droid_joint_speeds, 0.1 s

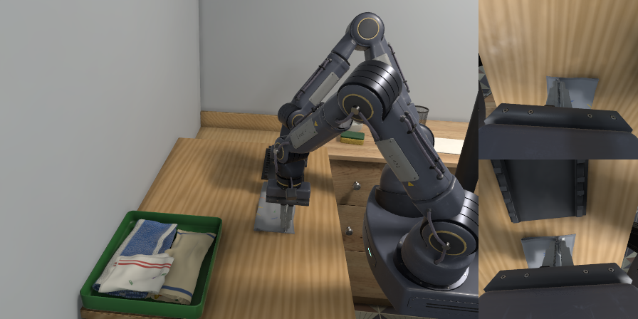R joints 0 28 4 116 -33 42 -61, 403 -201 24, 0 1 -100, -100 1 0, 9. L joints -23 42 9 106 -33 47 -35, 400 13 25, 0 0 -100, 100 -1 0, 2. Torso joints 486. Base. Camera 418 987 706, 10 -88 -46, -99 -13 2

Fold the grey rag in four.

[0.02, 0.03, -0.01, -0.01, -0.01, -0.03, -0.01, 0.95, 0.01, 0.03, -0.01, 0.00, -0.02, -0.03, 0.00, 1.00, 0.000, 0.000, 0.000, 0.00]
